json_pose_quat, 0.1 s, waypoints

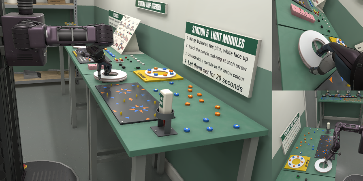R 401 175 813, 0 0 -100, 64 77 0, 43, tips 13 10 104, 19 67 105, 6 66 105, -8 34 52, -18 34 47. Base. Camera 311 -1410 1303, 16 93 -34, 99 -16 4
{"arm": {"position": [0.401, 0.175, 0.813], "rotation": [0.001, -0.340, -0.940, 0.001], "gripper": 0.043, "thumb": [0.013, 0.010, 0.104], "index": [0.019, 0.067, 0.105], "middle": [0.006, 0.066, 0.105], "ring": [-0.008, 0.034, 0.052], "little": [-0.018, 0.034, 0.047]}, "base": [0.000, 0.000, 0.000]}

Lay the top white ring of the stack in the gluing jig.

{"arm": {"position": [0.401, 0.175, 0.814], "rotation": [0.000, -0.345, -0.938, 0.000], "gripper": 0.028, "thumb": [0.014, 0.027, 0.102], "index": [0.019, 0.057, 0.104], "middle": [0.005, 0.057, 0.103], "ring": [-0.008, 0.034, 0.049], "little": [-0.018, 0.034, 0.044]}}
